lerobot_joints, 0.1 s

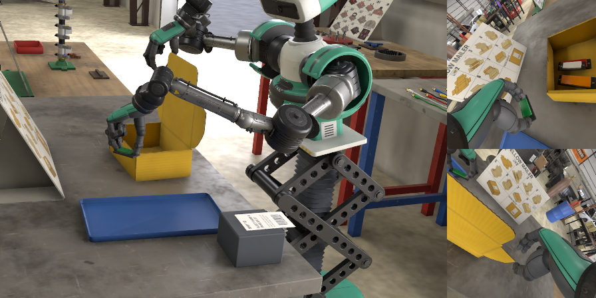R joints 95 46 -55 123 64 -109 55, 476 -142 248, 1 -14 -99, 100 8 -1, 28, tips 15 26 124, 23 68 125, 6 69 125, -10 40 66, -21 40 59. L joints 80 38 -47 71 81 -77 -29, 656 206 120, 0 0 -100, -62 78 1, 42, tips 14 -18 125, 23 -75 125, 7 -76 125, -10 -42 56, -22 -42 51. Torso joints 181. Base. Camera 1019 1712 688, -36 -87 -34, -93 35 9
{"right_j1.pos": 95.4, "right_j2.pos": 46.1, "right_j3.pos": -54.6, "right_j4.pos": 123.1, "right_j5.pos": 64.1, "right_j6.pos": -108.9, "right_j7.pos": 55.5, "right_grip.pos": 29, "right_thumb_x.pos": 14.8, "right_thumb_y.pos": 25.6, "right_thumb_z.pos": 124.0, "right_index_x.pos": 23.3, "right_index_y.pos": 68.2, "right_index_z.pos": 125.1, "right_middle_x.pos": 6.5, "right_middle_y.pos": 68.7, "right_middle_z.pos": 125.0, "right_ring_x.pos": -9.6, "right_ring_y.pos": 40.4, "right_ring_z.pos": 66.0, "right_little_x.pos": -21.0, "right_little_y.pos": 39.6, "right_little_z.pos": 59.3, "left_j1.pos": 79.7, "left_j2.pos": 38.3, "left_j3.pos": -47.3, "left_j4.pos": 70.7, "left_j5.pos": 81.0, "left_j6.pos": -77.4, "left_j7.pos": -29.3, "left_grip.pos": 44, "left_thumb_x.pos": 14.4, "left_thumb_y.pos": -18.1, "left_thumb_z.pos": 124.7, "left_index_x.pos": 23.3, "left_index_y.pos": -75.4, "left_index_z.pos": 125.3, "left_middle_x.pos": 6.6, "left_middle_y.pos": -75.7, "left_middle_z.pos": 125.4, "left_ring_x.pos": -10.0, "left_ring_y.pos": -42.4, "left_ring_z.pos": 56.2, "left_little_x.pos": -21.8, "left_little_y.pos": -41.9, "left_little_z.pos": 51.0, "t1.pos": 180.6, "forward.pos": 0.0, "left.pos": 0.0, "turn_left.pos": 0.0}

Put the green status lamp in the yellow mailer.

{"right_j1.pos": 95.3, "right_j2.pos": 46.1, "right_j3.pos": -54.6, "right_j4.pos": 123.1, "right_j5.pos": 64.1, "right_j6.pos": -108.9, "right_j7.pos": 55.5, "right_grip.pos": 29, "right_thumb_x.pos": 14.7, "right_thumb_y.pos": 25.7, "right_thumb_z.pos": 124.0, "right_index_x.pos": 23.3, "right_index_y.pos": 68.0, "right_index_z.pos": 125.1, "right_middle_x.pos": 6.5, "right_middle_y.pos": 68.5, "right_middle_z.pos": 124.8, "right_ring_x.pos": -9.7, "right_ring_y.pos": 40.5, "right_ring_z.pos": 66.0, "right_little_x.pos": -21.6, "right_little_y.pos": 39.5, "right_little_z.pos": 58.7, "left_j1.pos": 78.7, "left_j2.pos": 37.2, "left_j3.pos": -46.6, "left_j4.pos": 72.6, "left_j5.pos": 84.7, "left_j6.pos": -80.4, "left_j7.pos": -35.4, "left_grip.pos": 29, "left_thumb_x.pos": 16.7, "left_thumb_y.pos": -36.7, "left_thumb_z.pos": 121.3, "left_index_x.pos": 22.4, "left_index_y.pos": -66.9, "left_index_z.pos": 124.1, "left_middle_x.pos": 6.3, "left_middle_y.pos": -67.7, "left_middle_z.pos": 123.7, "left_ring_x.pos": -10.1, "left_ring_y.pos": -42.6, "left_ring_z.pos": 56.1, "left_little_x.pos": -21.5, "left_little_y.pos": -41.9, "left_little_z.pos": 50.9, "t1.pos": 180.6, "forward.pos": 0.1, "left.pos": 0.1, "turn_left.pos": 0.0}
